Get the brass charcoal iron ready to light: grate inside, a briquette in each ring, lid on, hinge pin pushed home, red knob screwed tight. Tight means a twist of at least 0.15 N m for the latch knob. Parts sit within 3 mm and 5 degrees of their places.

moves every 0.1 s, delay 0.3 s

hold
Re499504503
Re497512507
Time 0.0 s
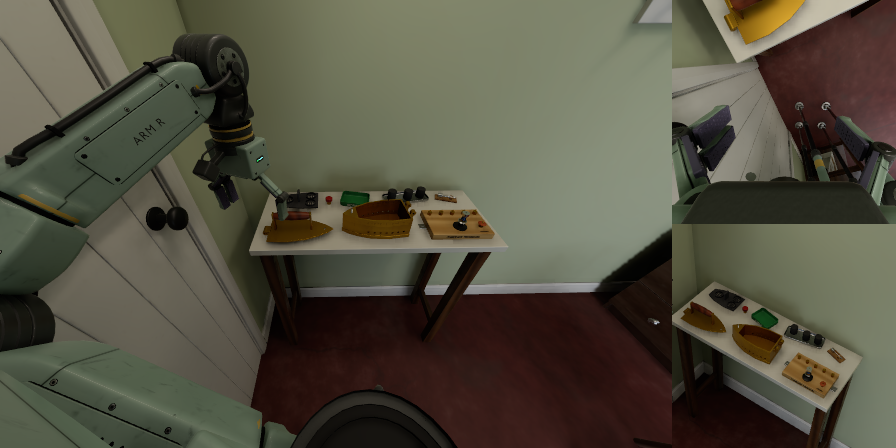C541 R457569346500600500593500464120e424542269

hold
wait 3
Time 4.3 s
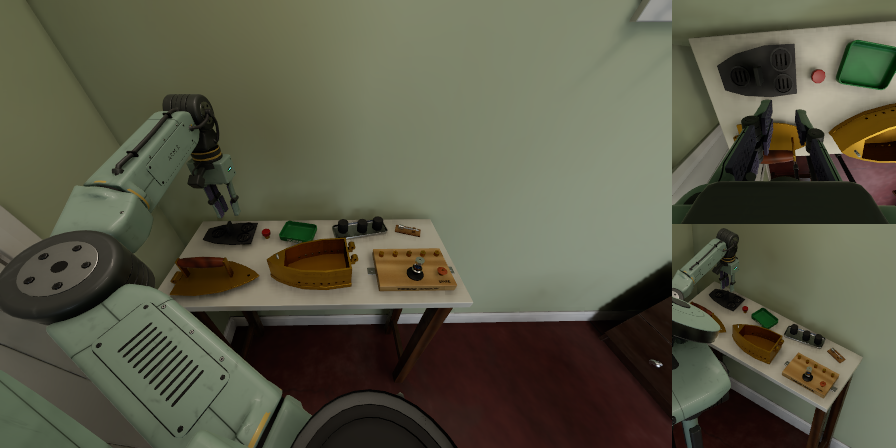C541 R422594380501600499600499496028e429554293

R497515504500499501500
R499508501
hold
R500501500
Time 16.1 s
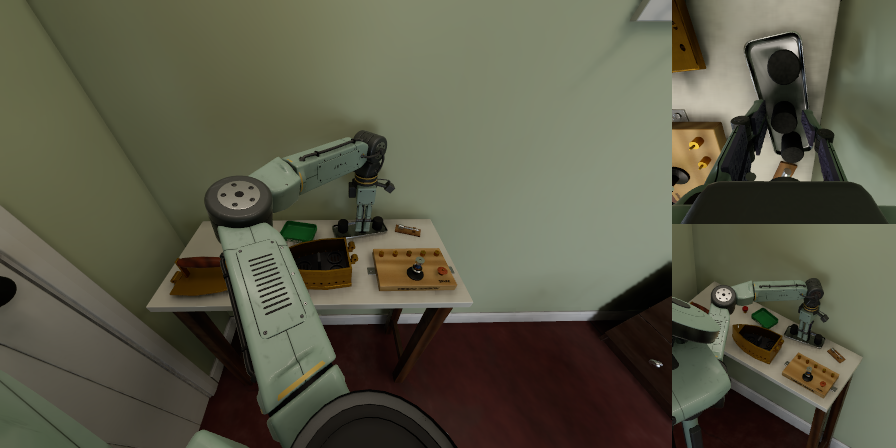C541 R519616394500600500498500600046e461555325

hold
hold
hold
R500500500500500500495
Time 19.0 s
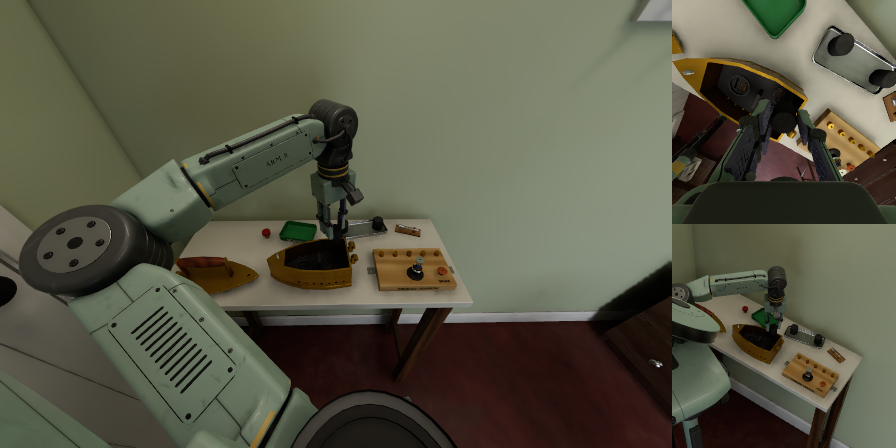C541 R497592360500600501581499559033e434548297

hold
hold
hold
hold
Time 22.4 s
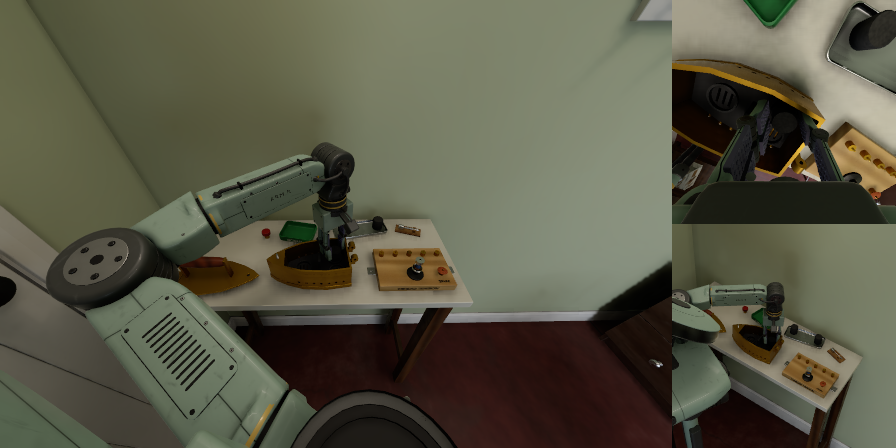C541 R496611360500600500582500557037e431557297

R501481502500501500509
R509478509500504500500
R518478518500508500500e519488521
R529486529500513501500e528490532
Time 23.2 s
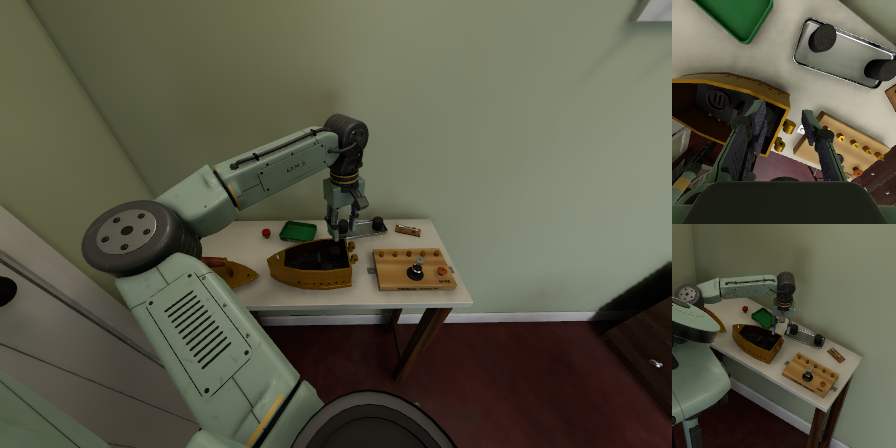C541 R505599368500600500589500546046e438552305

R539507539501519500500e544507532
R537510536501517500500e543508528
R533513533501514500500e539510523
R522517523501509500500e525510514
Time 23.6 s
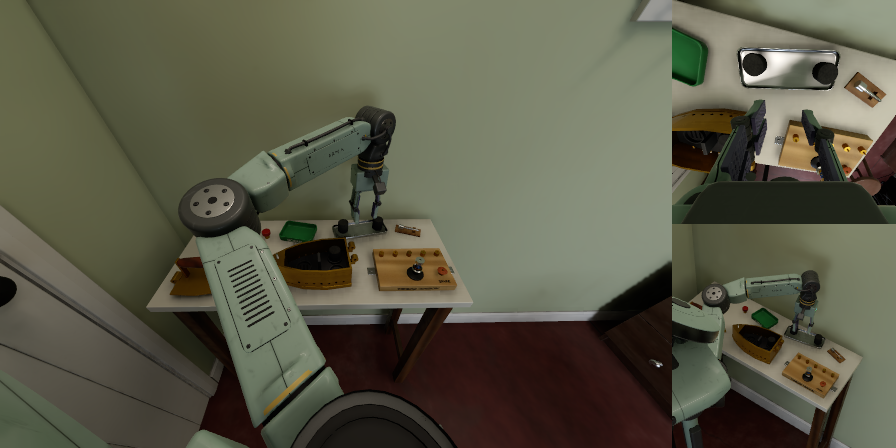C541 R521600385500600499598500521046e455553321

R511518512501505499500
R504514504
R501508501
R500503501501500500500
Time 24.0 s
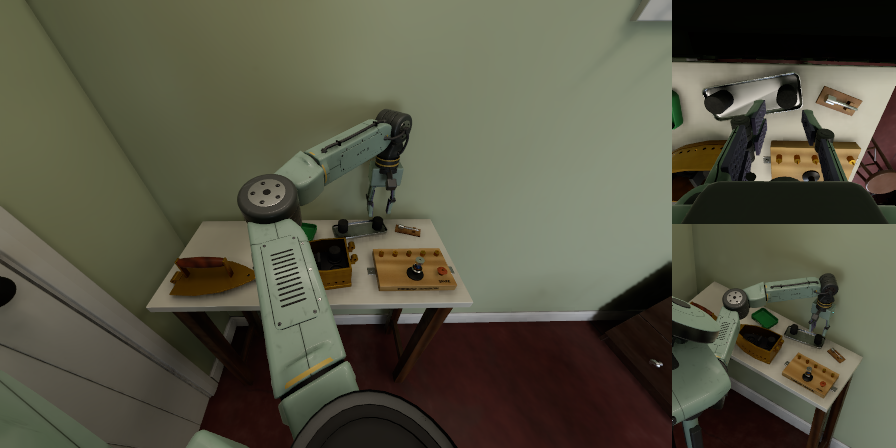C541 R532605396500600499600501503046e471557331

hold
hold
hold
hold
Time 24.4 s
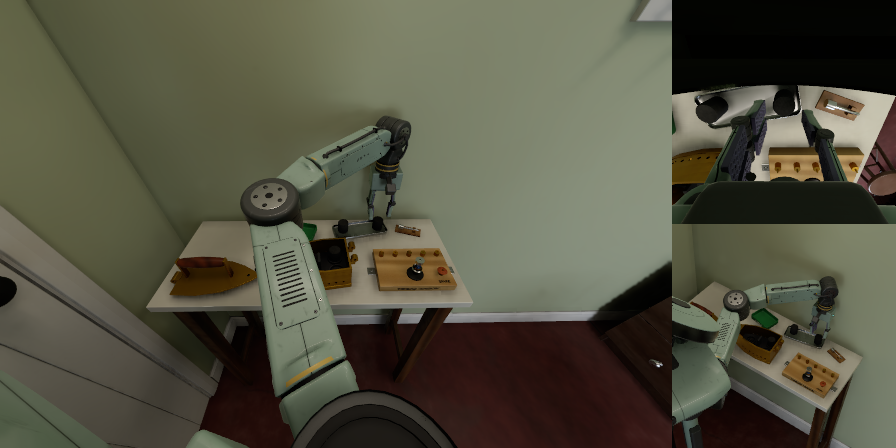C541 R533608397500600500600500502046e471559332

R500506500
R500512500
R500517500
R500517500
R500514500
R500508500
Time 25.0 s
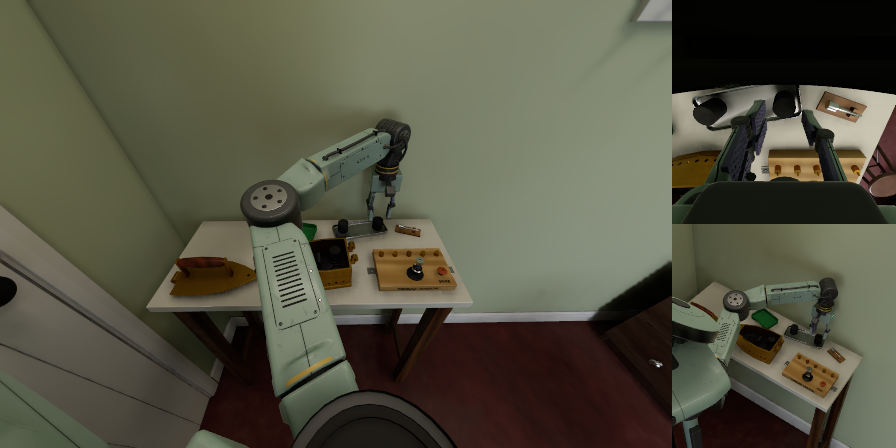C541 R533611397500600500600500502046e471561332

hold
hold
R500500500500500500482
hold
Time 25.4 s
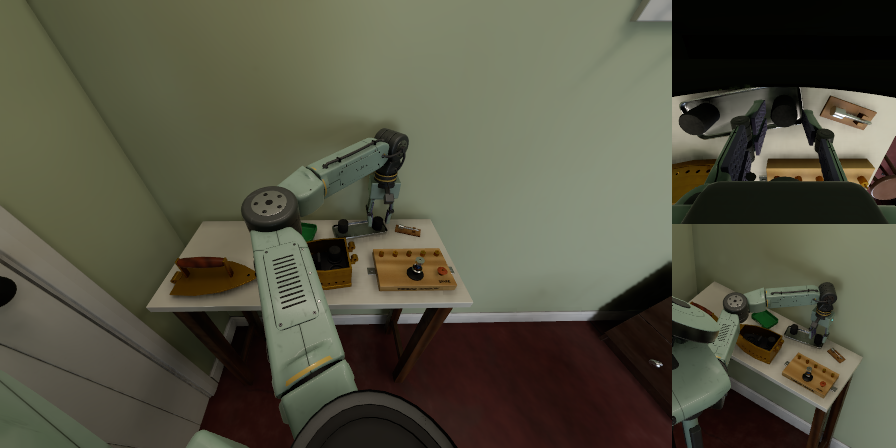C541 R533616397500600500600500502046e470564332

hold
hold
hold
hold
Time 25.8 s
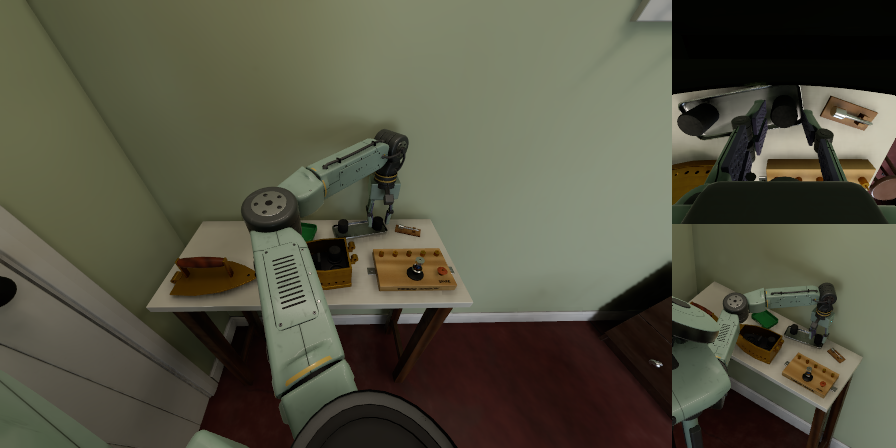C541 R533616397500600500600500502042e470564332

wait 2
R500495500
R499488499500501500500e501490499
R498476497500502500500
R495466494500504500500
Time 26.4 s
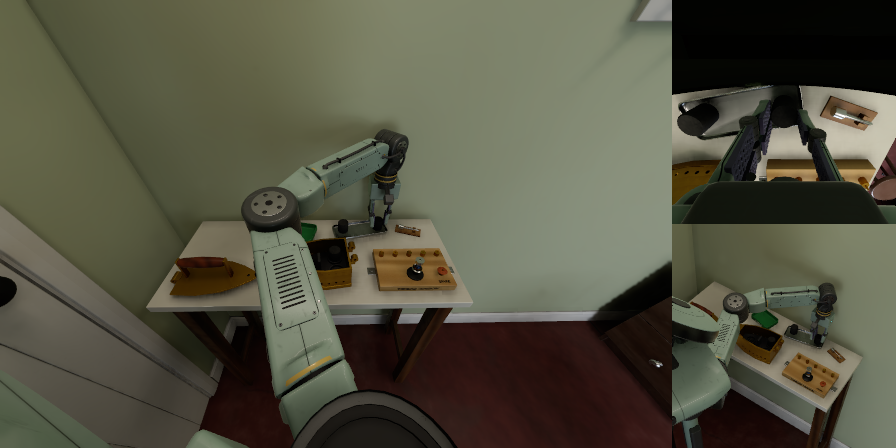C541 R533616397500600500600500502033e470564332

R489461484500506500500
R482460475500507500500e478480484
R476467466500508500500e469482478
R472474462499509500500e465487475
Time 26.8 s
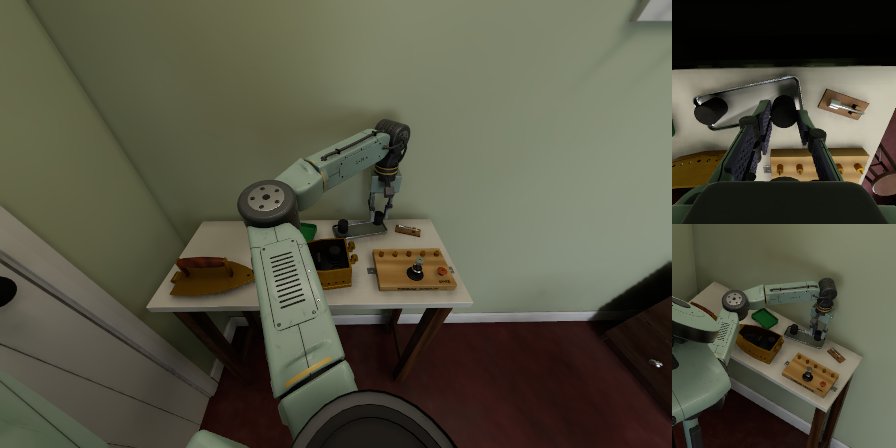C541 R532608396500600500600500499033e470559331

R470481458499509500500e463492473
R469485457499509500500e463495471
R468489456499509501500e463497468
R468491456499509500500
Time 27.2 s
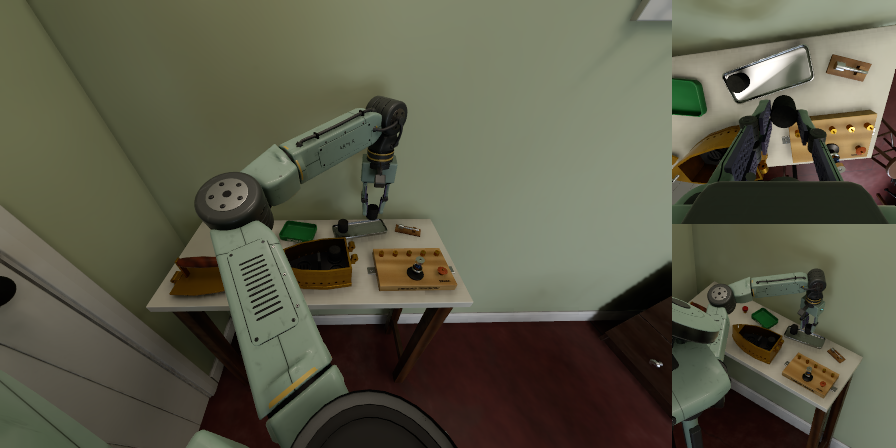C541 R523594383500600501599500488033e458552323

R468494455499509500500e466495461
R469498457499508500500e469490457
R472506460498507500500e472496460
R476514466499506500500
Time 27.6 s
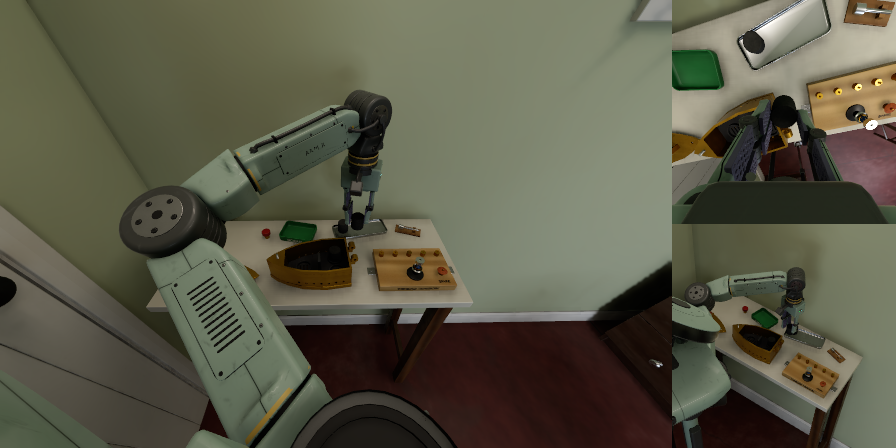C541 R511589365500600501597500475033e443551310

R485519479499504500500
R494519491
R499513498
R500508500
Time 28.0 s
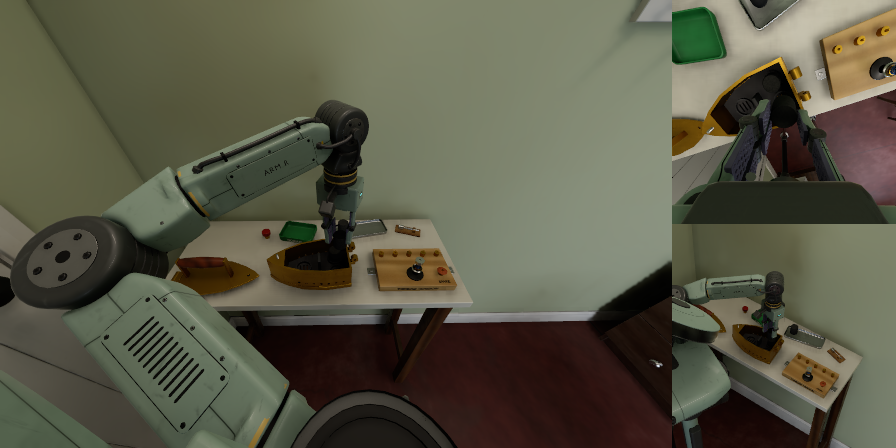C541 R499591349500600501594500466033e431551294

hold
hold
R500500500
hold
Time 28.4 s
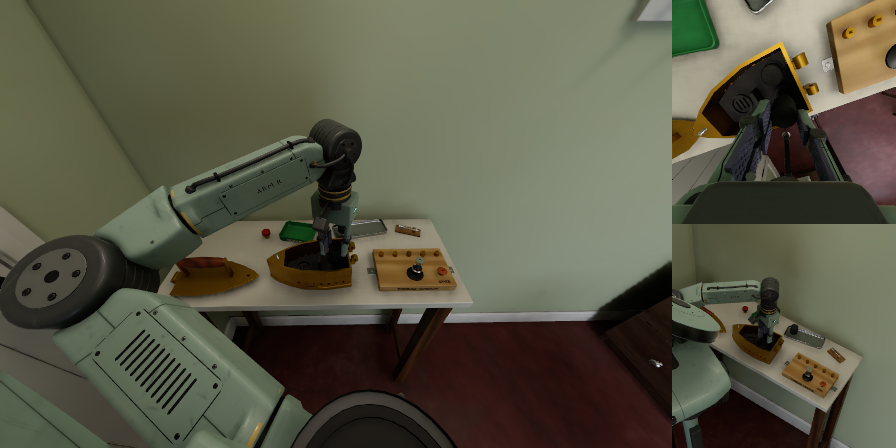C541 R498596347500600500593500464033e429554292

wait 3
R500504500
R500508500
R500512499
R500513499
R500515500
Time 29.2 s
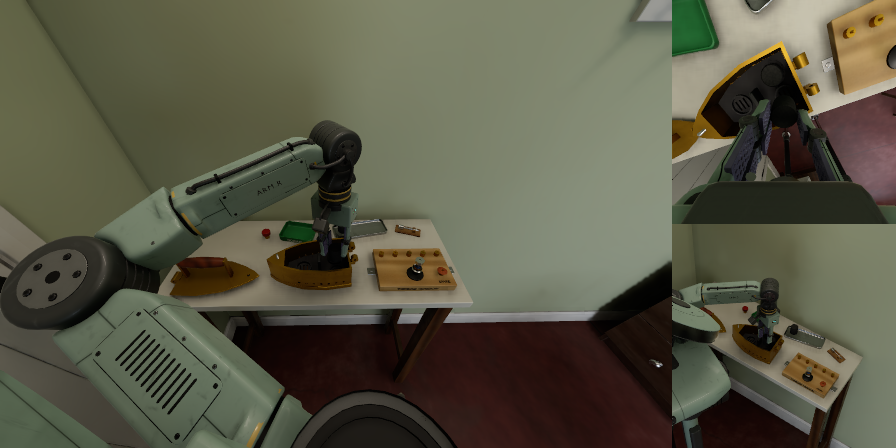C541 R498597347500600500593500464033e428555292

R500515500e498505499
R501514499e499503499
R501512499
R501510499
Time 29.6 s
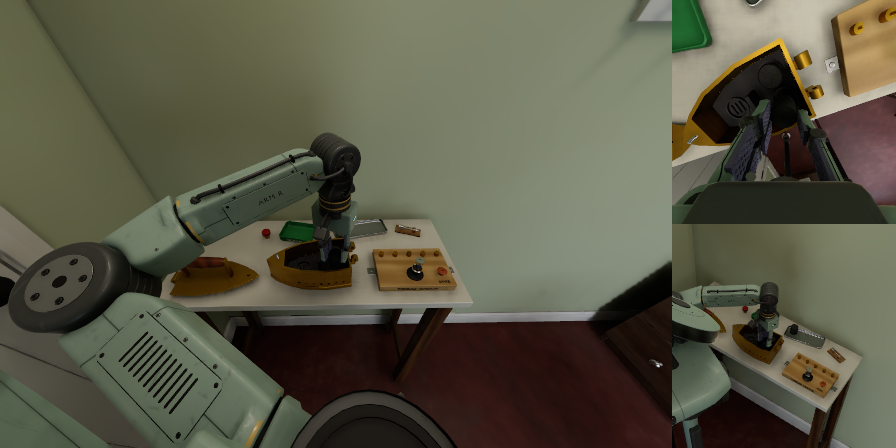C541 R498602347500600500593500464033e428558292

R501509499
R501508499
R501506500
R500505500
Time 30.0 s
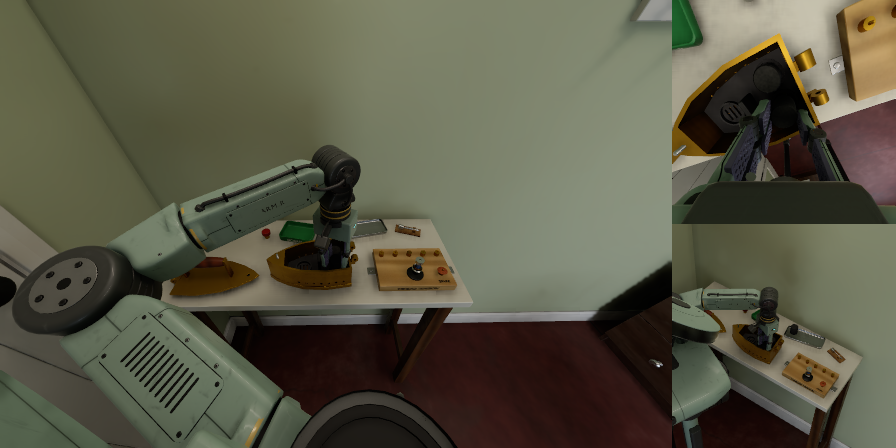C541 R498607346500600500593500464033e427559292

R500504500
hold
R500501500
hold
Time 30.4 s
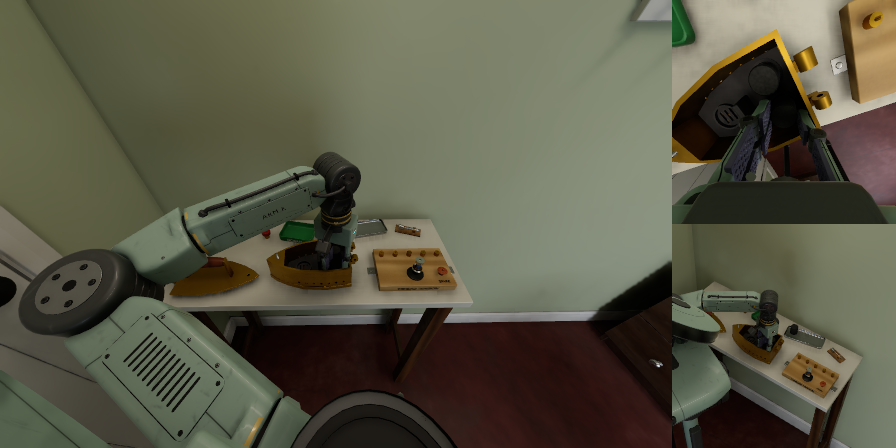C541 R498610346500600500593500464033e427561292

hold
R499500501500500500510
R499500501500500500504
hold
hold
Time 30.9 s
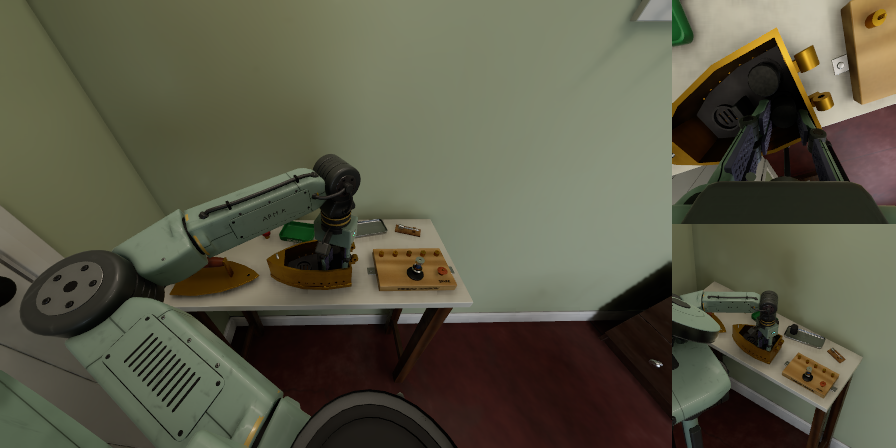C541 R498611346500600500593500464033e427561292

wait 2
R500495500
R500490500
R500484500
R500480501500500500509
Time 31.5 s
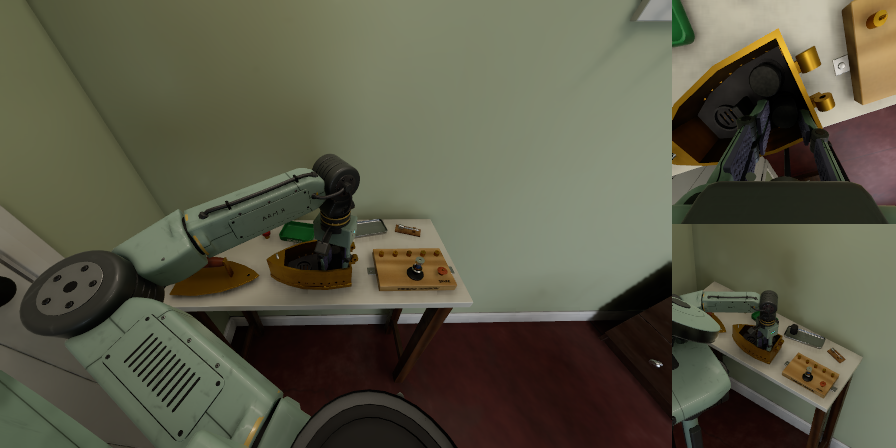C541 R498611346500600500593500464037e427561292

R501474508500498500500e506485504
R502472518500495500500e511481510
R504479534500492500500e517484520
R506490547500489500500e522490529
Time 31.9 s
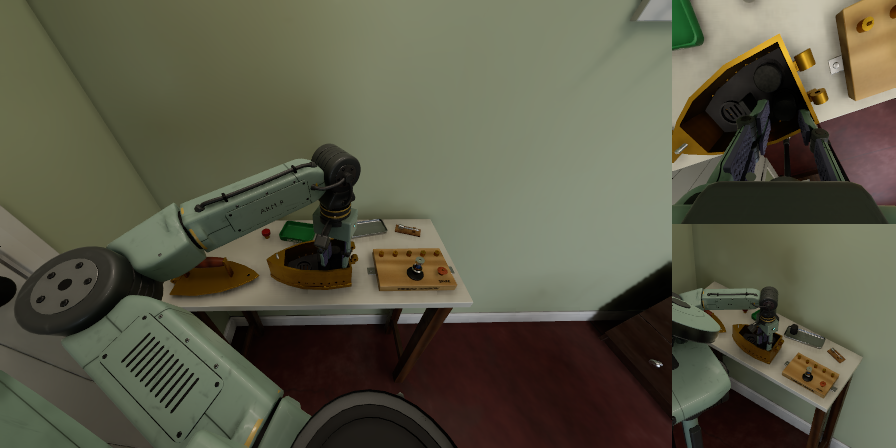C541 R498605346500600500593500464037e427559292

R507501554500488500500e525496533
R507505555500487500500e527498533
R507508555501487500500
R507510555501487501500
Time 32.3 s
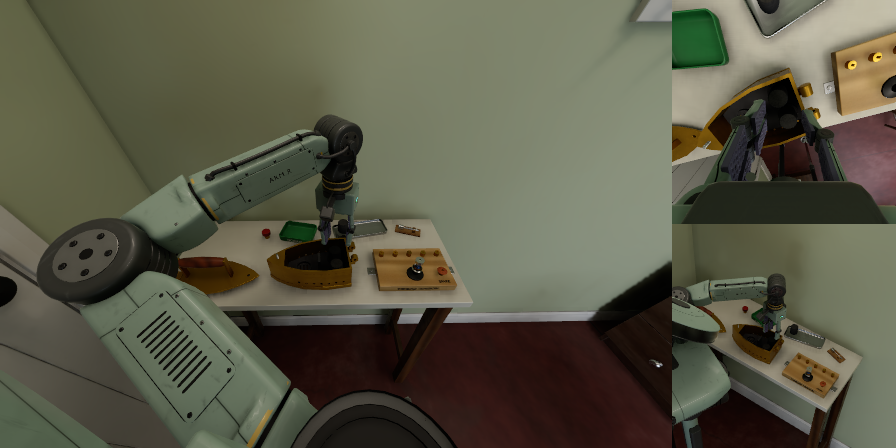C541 R499597359500600500597500474046e434553299

R506514550501489501500
R506517543501490500500e525508524
R504520529501493500500e516507515
R501518515
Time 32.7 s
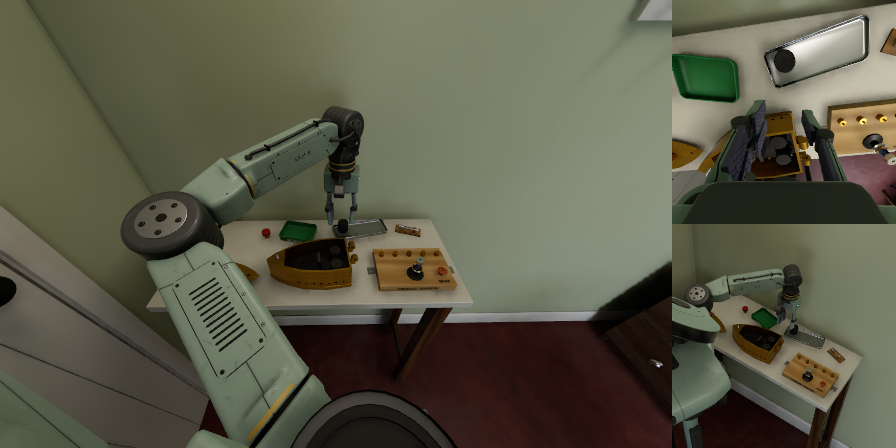C541 R502599381500600499600500492046e445553313

R500514505
R500508501
R500503500
hold
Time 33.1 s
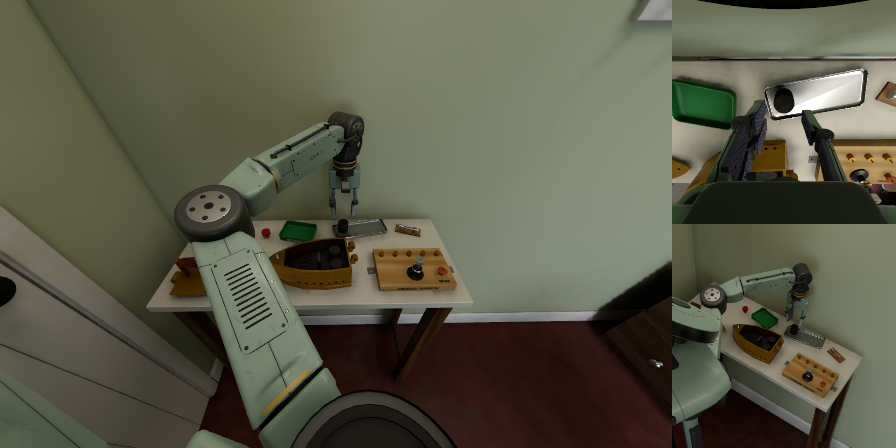C541 R504606394500600499600500502046e453556321

R500501500
hold
hold
hold
